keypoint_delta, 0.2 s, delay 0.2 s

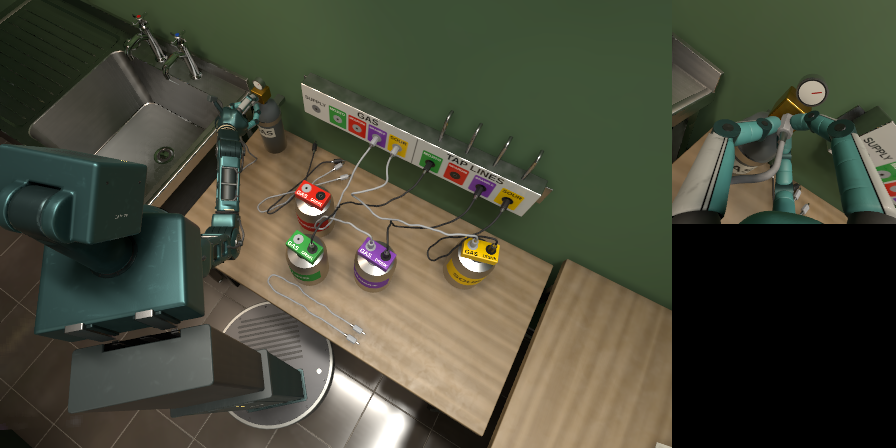R -292 1004 878, 43 22 87, 90 -16 -40, 11, tips 0 -13 149, 15 9 149, -11 6 149. Base. Camera 1293, -2 91 41, 100 2 0

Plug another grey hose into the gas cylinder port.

R498499499478504509521497489t500527480i466480469m534481467 B500500500
